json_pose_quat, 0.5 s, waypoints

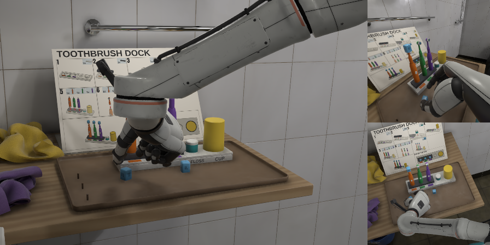R 605 207 869, 65 11 -75, 17 -99 1, 23, tips 21 35 177, 21 97 178, 9 62 106, -14 57 94, -30 55 85. Camera -197 671 1190, 77 -58 -26, -60 -80 3
{"arm": {"position": [0.605, 0.207, 0.869], "rotation": [0.027, -0.932, -0.081, -0.351], "gripper": 0.023, "thumb": [0.021, 0.035, 0.177], "index": [0.021, 0.097, 0.178], "middle": [0.009, 0.062, 0.106], "ring": [-0.014, 0.057, 0.094], "little": [-0.030, 0.055, 0.085]}}

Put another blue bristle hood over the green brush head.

{"arm": {"position": [0.617, 0.210, 0.832], "rotation": [0.028, -0.934, -0.081, -0.348], "gripper": 0.022, "ring": [-0.014, 0.057, 0.093]}}
